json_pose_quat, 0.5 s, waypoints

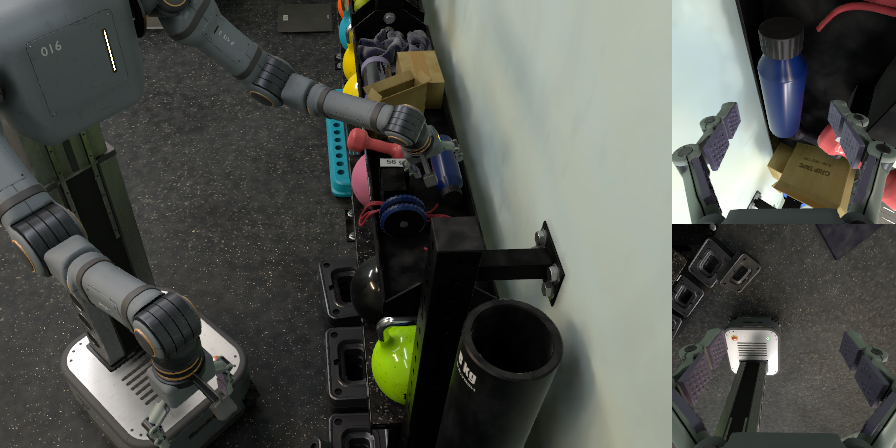R 641 -216 1015, 0 0 -100, 0 -100 0, 106. L 510 568 931, 1 59 -81, -63 -63 -46, 87. Camera 1127 -434 1930, -47 51 -72, 73 68 0
{"right": {"position": [0.641, -0.216, 1.015], "rotation": [0.001, 1.000, 0.000, -0.001], "gripper": 0.106}, "left": {"position": [0.510, 0.568, 0.931], "rotation": [0.294, -0.897, 0.317, 0.098], "gripper": 0.087}}

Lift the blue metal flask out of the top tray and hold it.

{"right": {"rotation": [0.001, 1.000, 0.000, 0.000]}, "left": {"position": [0.509, 0.584, 0.911], "rotation": [0.291, -0.897, 0.320, 0.093]}}
